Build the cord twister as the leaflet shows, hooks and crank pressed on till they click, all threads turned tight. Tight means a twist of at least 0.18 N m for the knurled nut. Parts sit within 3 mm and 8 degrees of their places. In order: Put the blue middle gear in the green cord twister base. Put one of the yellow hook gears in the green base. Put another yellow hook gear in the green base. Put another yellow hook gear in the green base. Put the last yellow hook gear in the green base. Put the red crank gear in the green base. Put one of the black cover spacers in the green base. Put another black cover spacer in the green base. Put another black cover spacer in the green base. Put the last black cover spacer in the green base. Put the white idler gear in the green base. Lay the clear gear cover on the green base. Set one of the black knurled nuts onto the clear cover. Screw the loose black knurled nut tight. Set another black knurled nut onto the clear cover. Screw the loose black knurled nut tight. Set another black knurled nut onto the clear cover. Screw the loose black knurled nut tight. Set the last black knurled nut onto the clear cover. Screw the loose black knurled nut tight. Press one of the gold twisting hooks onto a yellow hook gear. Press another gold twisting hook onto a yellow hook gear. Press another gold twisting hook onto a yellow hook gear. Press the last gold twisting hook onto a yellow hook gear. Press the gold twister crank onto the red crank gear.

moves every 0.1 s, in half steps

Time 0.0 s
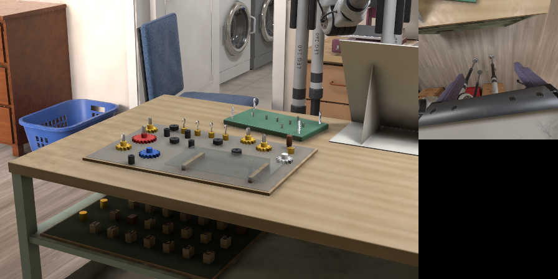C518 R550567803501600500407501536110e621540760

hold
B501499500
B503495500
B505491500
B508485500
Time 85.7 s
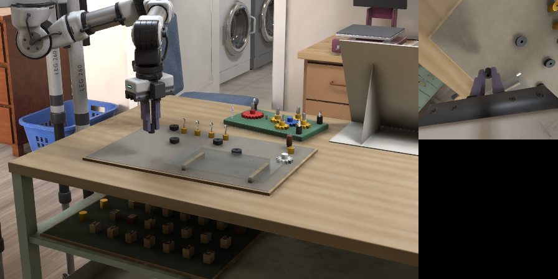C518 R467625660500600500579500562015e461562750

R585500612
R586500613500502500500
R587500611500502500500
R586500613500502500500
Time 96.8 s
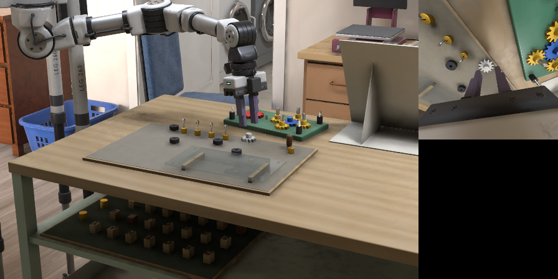C518 R526631685507599492578500563030e464573762

R503506495526502521500
hold
hold
R502498501
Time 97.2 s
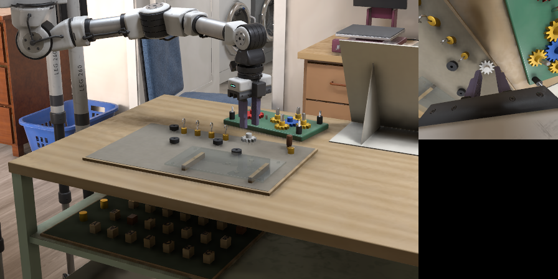C518 R526632685500600500578500562030e464574750

hold
hold
R499508497
R499516497
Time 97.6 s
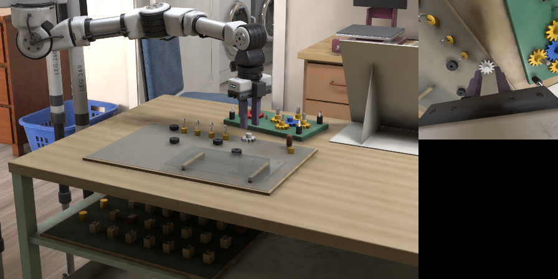C518 R526633684501600500578500562030e464574750

R498528495
R499532493
R498532495
R499522497500500500470
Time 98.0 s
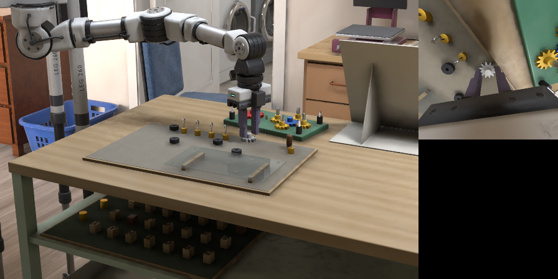C518 R526639683500600500578500562030e464577749

R498512499
hold
hold
hold
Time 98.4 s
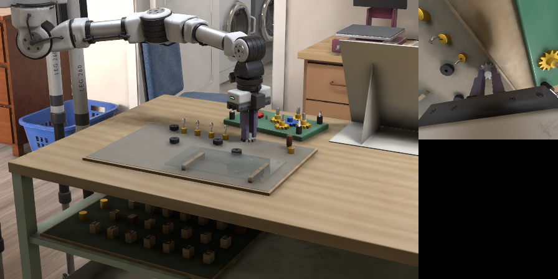C518 R526639683501600500578500562015e464578749

hold
R500498500
R500490500
R502478505500498500500
R509462524500494500500
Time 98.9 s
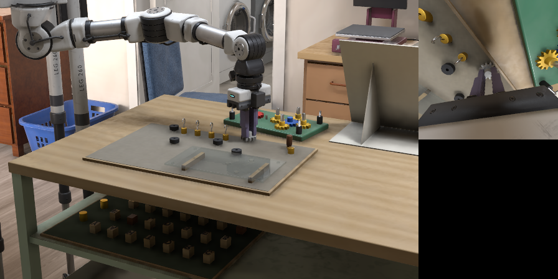C518 R526638684500600500578500562015e464577750

R517456548500490500500
R529464580500486500500
R537480601499482502500
R544492615499480502500
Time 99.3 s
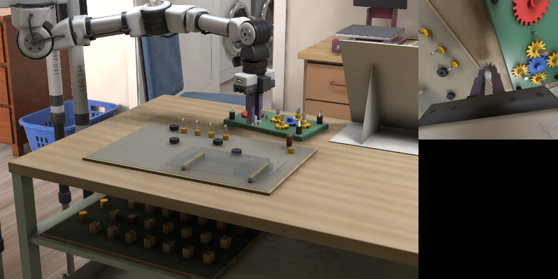C518 R531631697500600500572500569015e464573758

R544498615500482500500
R539502602502484501500
R531504585502488501500
R521508558500492500500
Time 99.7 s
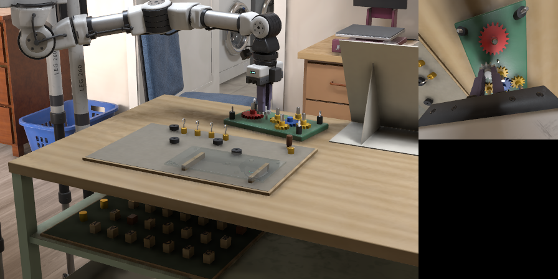C518 R539631718500600500564501577015e463574767

R514508537501496498500
R506506516
hold
hold
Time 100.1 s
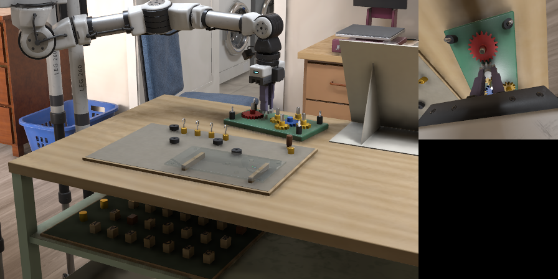C518 R540632723500600500562500578015e463574770

hold
R501504498
R503508499
R503512499
R501516498
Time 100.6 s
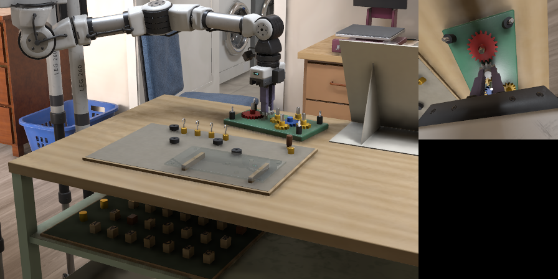C518 R541633723500600500562500578015e463575769

R498520499
R500522500
R500516500
hold
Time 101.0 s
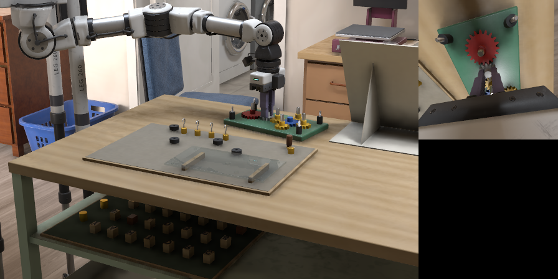C518 R541637723500600500563500578015e464577769

R500500500
hold
hold
R500500500500500500513
hold
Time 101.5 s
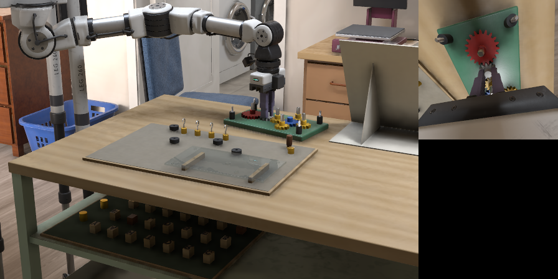C518 R541637722500600500563500578016e464577769

hold
hold
R500494500
R500486500
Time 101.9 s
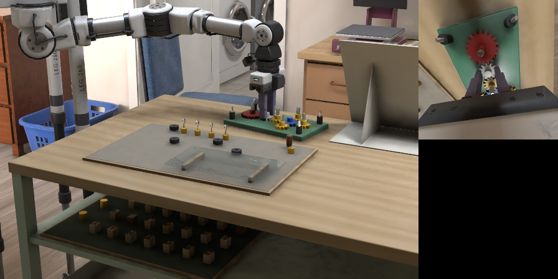C518 R541637722500600500563500578028e464577769

R500472500
R500458500
R500454500
R500462500
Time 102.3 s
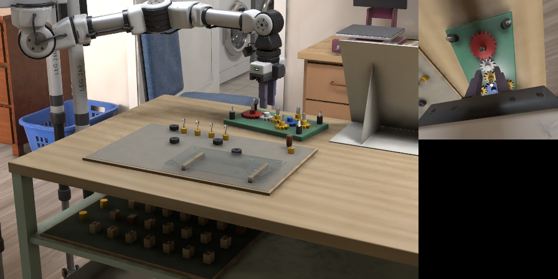C518 R541629723501600500563500578028e463573769

R500478500
R501490498
hold
hold
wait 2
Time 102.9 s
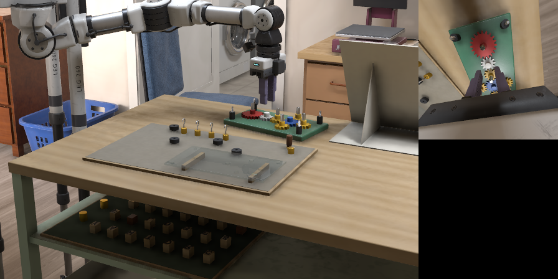C518 R541627722500600500563500578028e463572768

B501498500
B503495500
B507491500
R498500499 B510487500
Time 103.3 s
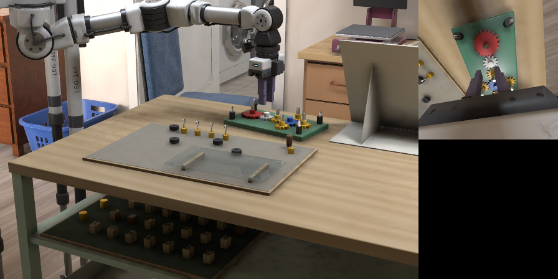C518 R540627720500600500563500578028e462572766

B512483500
B514479500
B517476500
B520473501
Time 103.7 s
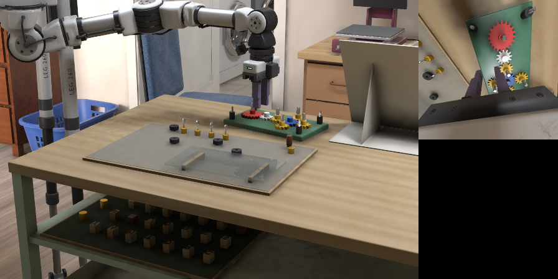C518 R535627711500600500563500578028e458572758

B523470501
B525466501
B526463500
B528461500
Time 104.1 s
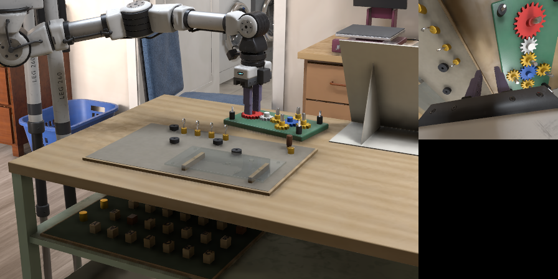C518 R528627696500600500562500578028e451572744

B529459500
B531457500
B532455501
B534453501
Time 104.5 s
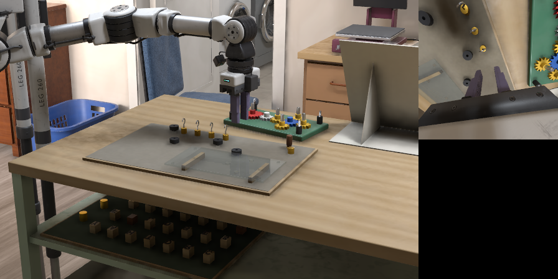C518 R519627677500600500562500578028e442572725

B534452501
B535452500
B535452500
B535451500
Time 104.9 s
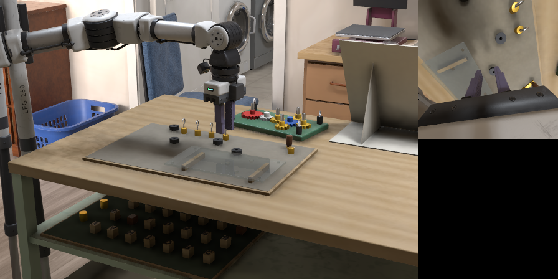C518 R509627655500600500562500578028e432572704

B535451501
B535451501
B535452501
B533453500
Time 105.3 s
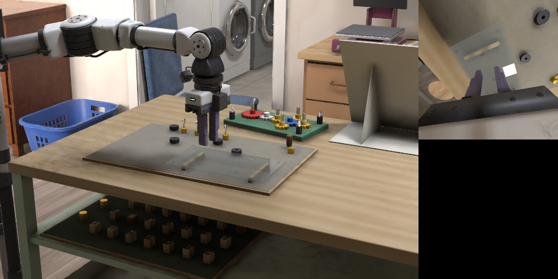C518 R499627634500600500562500578028e422572682

B532455500
B531457500
B530459501
B528461501
